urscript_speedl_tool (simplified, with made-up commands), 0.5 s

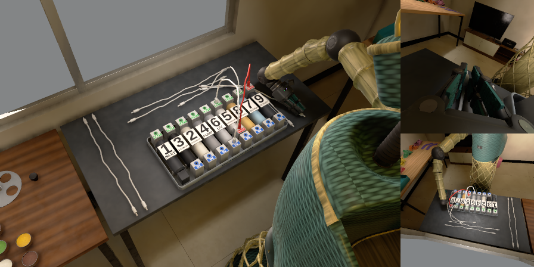R 504 1253 1033, 70 39 -60, -65 -1 -76, 13. Base. Camera 1295, 1 82 58, 100 -2 0

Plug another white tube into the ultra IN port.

speedl(in_tool([0.100, -0.172, 0.003, 0.22, -0.57, -0.12]), a=5)
rq_move(255)
set_base([0.000, 0.000, 0.000])
